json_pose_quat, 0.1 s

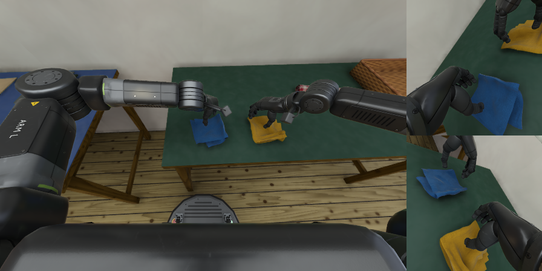R 451 -236 878, 1 0 -100, 75 66 0, 54, tips 15 12 125, 21 82 125, 4 81 125, -12 82 122, -27 83 110. L 468 -29 878, 0 0 -100, -89 46 0, 54, tips 15 -12 124, 21 -82 125, 4 -82 125, -12 -82 122, -28 -84 109. Base. Head 0 54. Camera 98 -2 1333, 52 0 -85, 0 -100 0
{"right": {"position": [0.451, -0.236, 0.878], "rotation": [0.003, 0.410, 0.912, 0.000], "gripper": 0.054, "thumb": [0.015, 0.012, 0.125], "index": [0.021, 0.082, 0.125], "middle": [0.004, 0.081, 0.125], "ring": [-0.012, 0.082, 0.122], "little": [-0.027, 0.083, 0.110]}, "left": {"position": [0.468, -0.029, 0.878], "rotation": [0.001, 0.519, -0.855, 0.000], "gripper": 0.054, "thumb": [0.015, -0.012, 0.124], "index": [0.021, -0.082, 0.125], "middle": [0.004, -0.082, 0.125], "ring": [-0.012, -0.082, 0.122], "little": [-0.028, -0.084, 0.109]}, "base": [0.000, 0.000, 0.000], "head": [-0.001, 0.949]}

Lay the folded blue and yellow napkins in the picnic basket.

{"right": {"position": [0.452, -0.251, 0.876], "rotation": [0.002, 0.485, 0.874, 0.000], "ring": [-0.013, 0.081, 0.122]}, "left": {"position": [0.462, -0.027, 0.877], "rotation": [0.001, 0.588, -0.809, -0.001], "middle": [0.003, -0.082, 0.125]}}
